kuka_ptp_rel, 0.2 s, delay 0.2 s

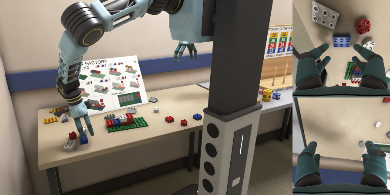R joints 42 54 -56 127 -115 100 153, 367 -185 257, 0 0 -100, 0 100 0, 112, tips 19 -66 131, 19 66 131, -19 66 131, -19 -66 131. L joints -39 73 -5 92 85 -50 162, 252 465 50, -4 -20 -98, 98 -21 0, 58, tips 18 37 131, 19 -38 131, -19 -37 131, -19 37 131. Torso joints 813. Base. Camera -605 715 510, 79 -51 -35, -55 -84 -2

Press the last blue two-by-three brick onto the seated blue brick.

L: PTP_REL {A1 3.08, A2 -2.27, A3 -2.14, A4 -2.02, A5 -1.52, A6 -0.61, A7 -0.86}
L: GRIP(57.8)
